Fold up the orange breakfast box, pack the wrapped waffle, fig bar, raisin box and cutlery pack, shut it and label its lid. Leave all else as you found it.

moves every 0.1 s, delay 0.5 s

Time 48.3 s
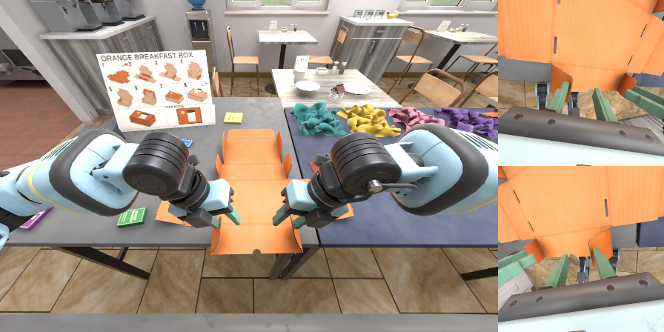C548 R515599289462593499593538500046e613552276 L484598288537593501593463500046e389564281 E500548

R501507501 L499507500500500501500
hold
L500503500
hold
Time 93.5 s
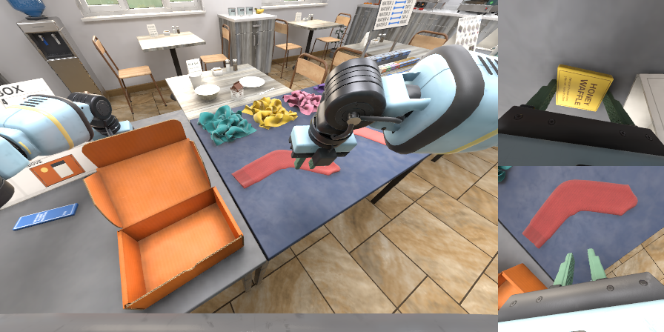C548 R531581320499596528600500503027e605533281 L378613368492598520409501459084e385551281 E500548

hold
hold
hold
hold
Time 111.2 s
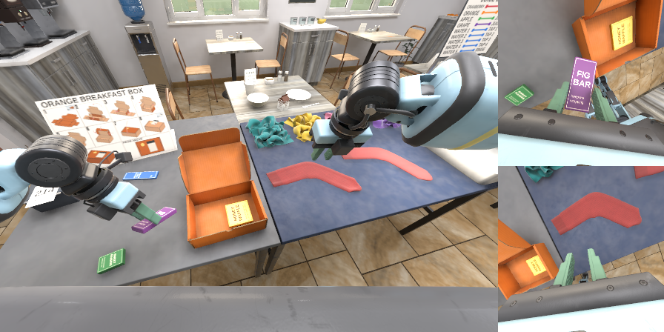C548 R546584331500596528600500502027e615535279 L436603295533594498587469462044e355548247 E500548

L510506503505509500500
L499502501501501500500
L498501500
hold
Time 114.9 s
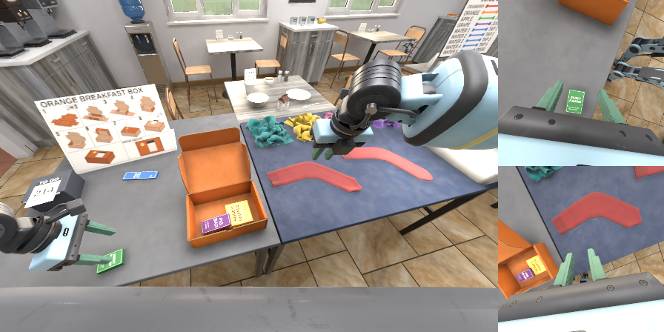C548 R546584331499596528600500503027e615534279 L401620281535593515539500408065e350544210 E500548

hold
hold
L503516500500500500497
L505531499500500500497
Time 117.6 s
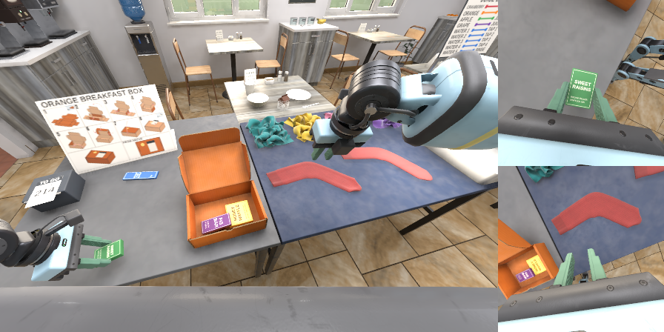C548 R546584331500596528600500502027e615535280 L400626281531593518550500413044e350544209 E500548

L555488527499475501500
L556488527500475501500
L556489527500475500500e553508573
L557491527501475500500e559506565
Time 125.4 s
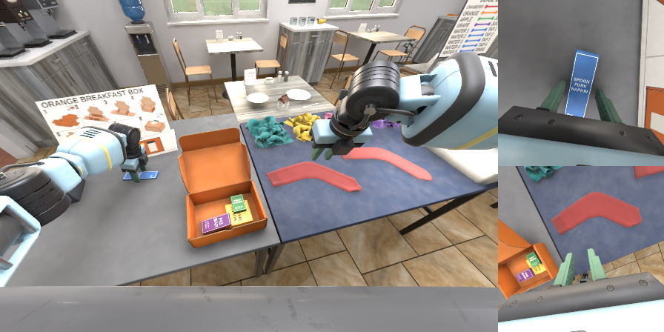C548 R546584331499596528600500502027e614535280 L378641361479598499494499600055e392569287 E500548

hold
hold
hold
L500483498
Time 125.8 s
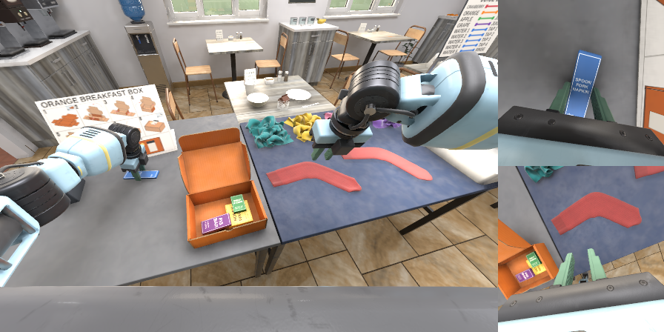C548 R546584331499596528600500503027e615535279 L378640361479598500494499600040e392569287 E500548

L502465496499502500500
L509458490499510498500
L517468479497518497500
L525475470496525496500
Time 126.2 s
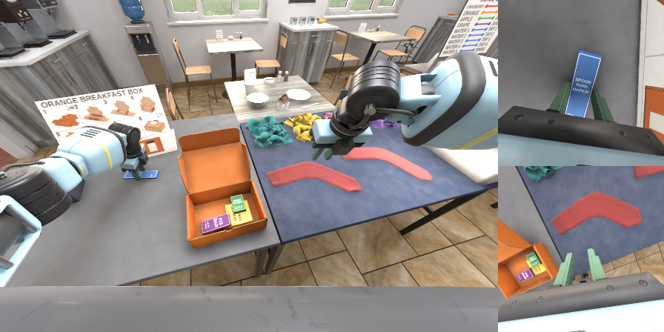C548 R546584331499596528600500503027e614535279 L378640361479598499494499600039e392569287 E500548

L531479464496531496500e468488473
L534481459496536495500e471488473
L537480456495538494500e475490474
L539480454495540494500e480491477
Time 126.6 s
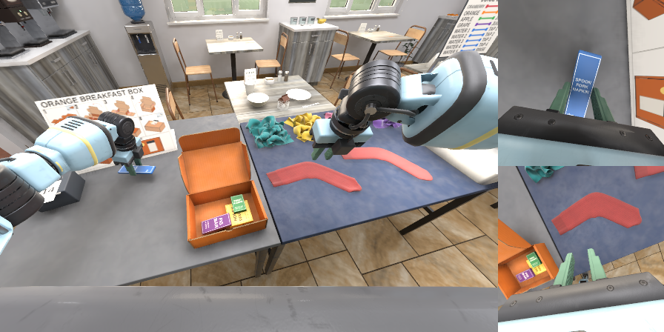C548 R546584331499596528600500503027e615534279 L380628358480598500504501600039e385564283 E500548

L540480453496541495500
L540479453497541495500
L540480452498541495500
L541480454499541495500
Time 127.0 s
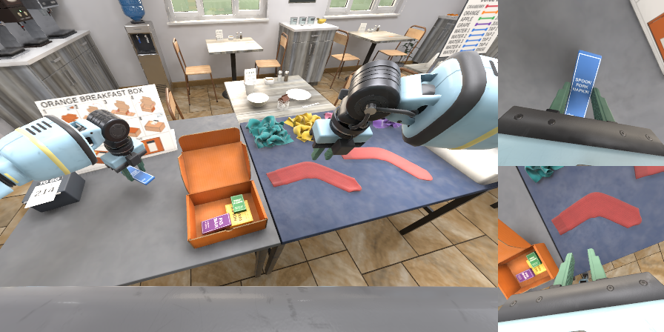C548 R546584331499596528600500503027e615535279 L394619342486599503550504587039e371559272 E500548

L541480455499541495500
L543485460500541495500e500495501
L545491468501541496500e505498510
L548500479502541496500e513504520
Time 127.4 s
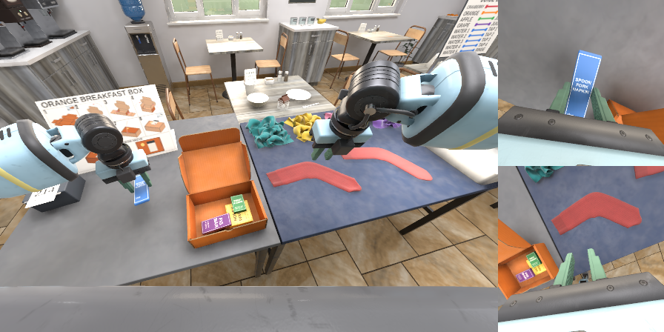C548 R546584331499596528600500502027e615535279 L409612325493600504587504550039e364556263 E500548

L552509491503541496500e521509529
L555517501504541496500
L557522508506540495500
L558525512506540495500
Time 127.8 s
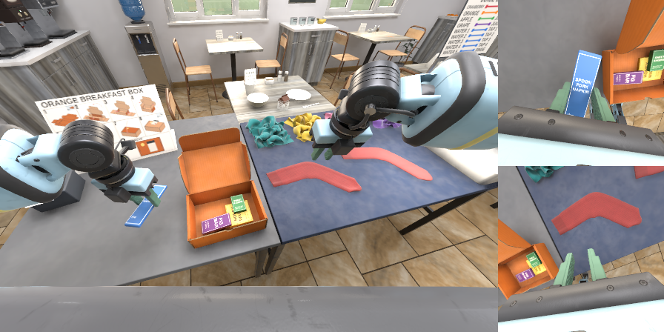C548 R546584331500596528600500502027e615534279 L429604304504600506599497484039e361553260 E500548

L559526513506540496500
L548521511505533497500
L525511506503517498500
hold
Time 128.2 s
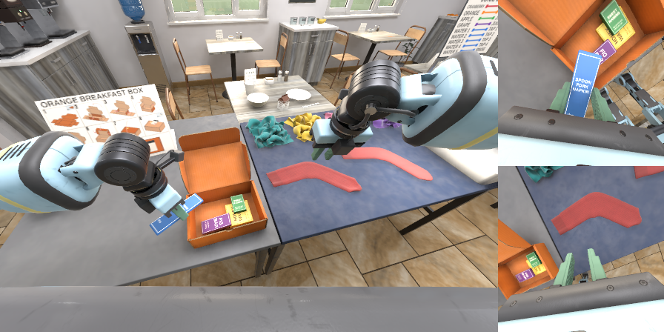C548 R546584331500596528600500502027e615534279 L451608301512599506572496430039e370557271 E500548

hold
L499500500
hold
L500502500
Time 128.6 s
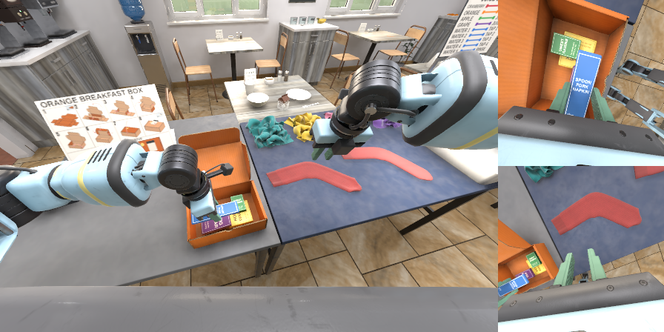C548 R546584331500596528600500502027e614534279 L472618306519598505527500404039e386565284 E500548

L500515500e500504499
L500529500e501511497
L500532500e502514496
L501528499e501513496
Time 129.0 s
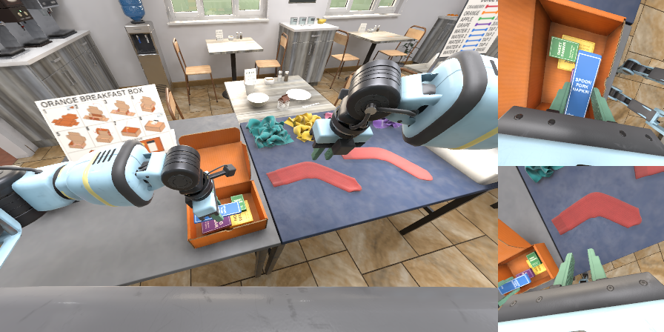C548 R546584331500596528600500503027e615534279 L473618306520598506527500404039e387565285 E500548

L501521499
L500515500500500500511
L500507500
hold
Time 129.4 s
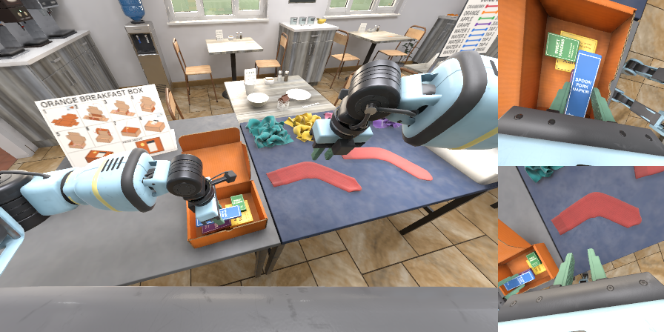C548 R546584331500596528600500502027e615535279 L473626307520598505527500404039e387568284 E500548

L500500500
hold
hold
hold
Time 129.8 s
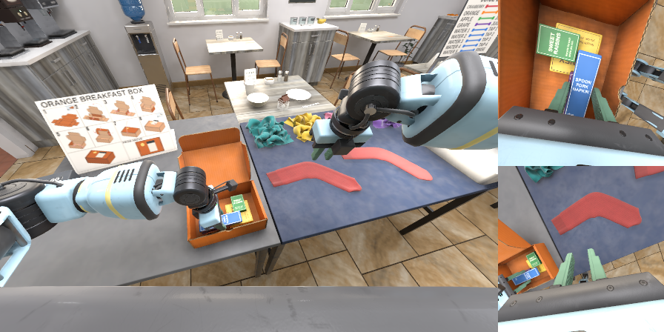C548 R546584331500596528600500502027e615535279 L473634307520598505527500404049e388572283 E500548

hold
hold
L499500500
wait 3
L500475500
L500451500
L500438501
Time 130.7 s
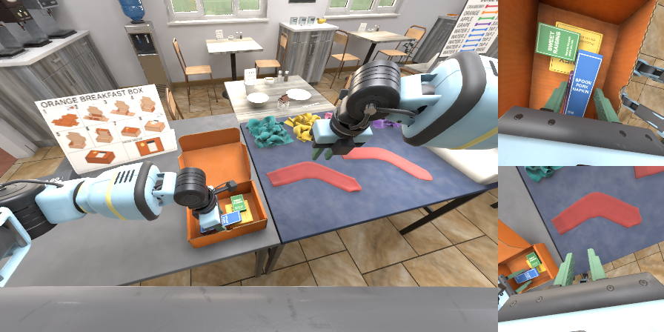C548 R546584331500596528600500502027e615535279 L473635307520598506527500404050e388573283 E500548

L500442500e498470508
L500463501
L500487500
hold
hold
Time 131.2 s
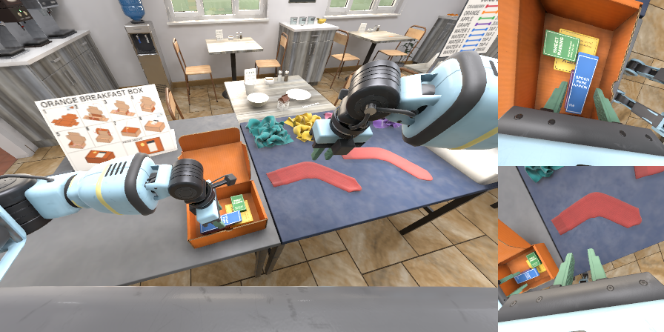C548 R546584331500596528600500503027e615534279 L473624306520598506527500404050e387568284 E500548

B500500501
B497495511
B491487528
B485478545
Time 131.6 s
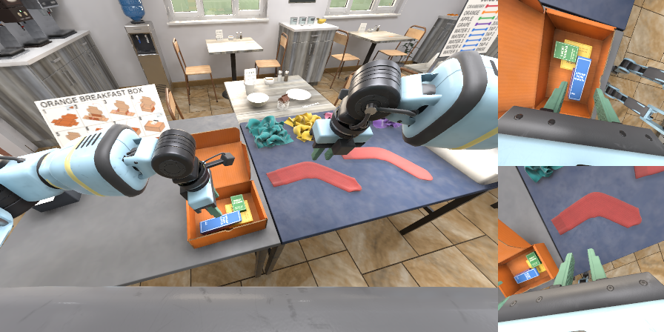C548 R546584331500596528600500502027e615534279 L472608306520598506527500404050e387560286 E500548

L502499498 B483475552
B484477548
B488483535
B495492516
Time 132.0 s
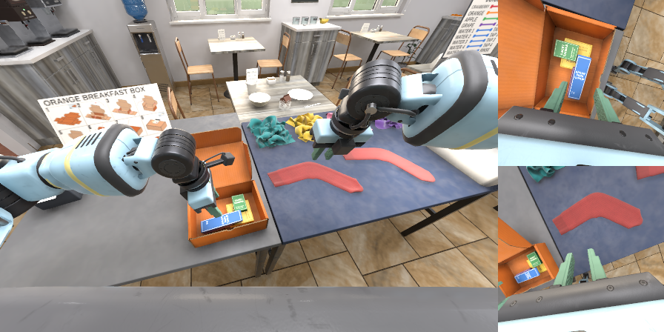C548 R546584331500596528600500502027e615534278 L473608306520598505527500404050e388560287 E500548

hold
hold
hold
hold
